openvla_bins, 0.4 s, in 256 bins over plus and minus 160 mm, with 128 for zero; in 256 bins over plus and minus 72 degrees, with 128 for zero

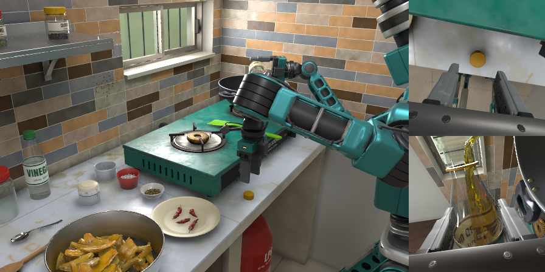R 184 -258 1422, -100 -5 8, -1 92 40, 63. L 140 117 1131, -1 92 39, 57 -31 76, 54. Camera 1428, 1 -92 -39

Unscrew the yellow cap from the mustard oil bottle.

128 127 128 127 128 128 165 128 128 128 128 128 128 147
